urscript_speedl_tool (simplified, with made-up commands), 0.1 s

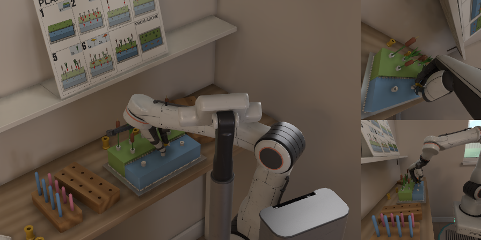R -62 1179 1520, 30 95 11, -8 -9 99, 7, tips 21 51 176, 33 77 178, 9 81 178, -14 61 80, -31 60 73. Base. Camera 1292, 0 58 81, 100 0 0

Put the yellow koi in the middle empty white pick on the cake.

speedl(in_tool([0.000, 0.000, 0.000, 0.00, 0.00, 0.00]), a=5)
rq_move(255)
set_thumb([0.000, 0.000, 0.000])
set_index([0.000, 0.000, 0.000])
set_middle([0.000, 0.000, 0.000])
set_ring([0.000, 0.000, 0.000])
set_little([0.000, 0.000, 0.000])
set_base([0.000, 0.000, 0.00])
